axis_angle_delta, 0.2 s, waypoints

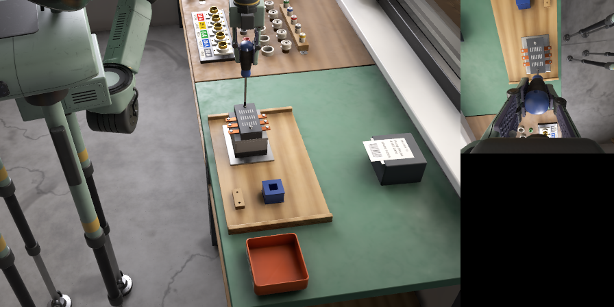R 586 -13 274, 0 0 -100, -97 26 0, 31. Base. Camera 219 -1094 1012, 20 69 -69, 96 -30 -1

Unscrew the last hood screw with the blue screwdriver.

position: 0.0 0.0 0.5; rotation: 0.43 -0.08 -0.90 0.6; gripper: 2.2
